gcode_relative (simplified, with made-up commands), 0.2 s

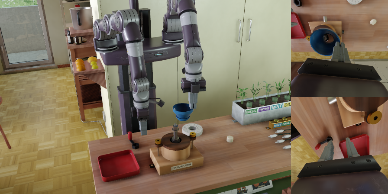R 458 -106 137, 0 0 -100, 99 -12 0, 41. L 534 104 261, -1 0 -100, 18 98 0, 4. Base. Camera 1555 -349 807, -89 21 -41, 25 97 -5

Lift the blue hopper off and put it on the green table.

T1 G91 G1 X29.8 Y13.0 Z7.3 A-0.1 B0.2 C-17.1 S40.6
T2 G91 G1 X-16.2 Y34.6 Z-26.7 A0.0 B0.0 C-8.2 S0.0
